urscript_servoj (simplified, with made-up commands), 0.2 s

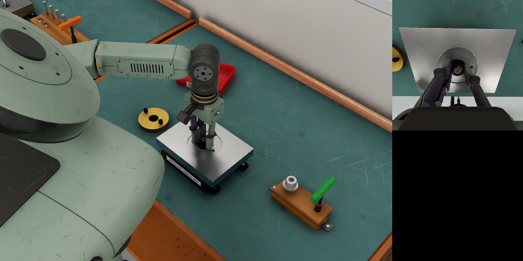R joints -62 105 77 126 70 91 128, 593 -27 88, -1 0 -100, -24 -97 0, 26. Torso joints 575. Base. Camera -151 -450 1006, 60 36 -72, 51 -86 -1
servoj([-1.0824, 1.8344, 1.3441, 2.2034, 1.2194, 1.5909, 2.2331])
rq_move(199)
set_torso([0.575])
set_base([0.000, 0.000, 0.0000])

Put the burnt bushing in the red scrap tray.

servoj([-1.0848, 1.8422, 1.3248, 2.1979, 1.2027, 1.6017, 2.2373])
rq_move(254)
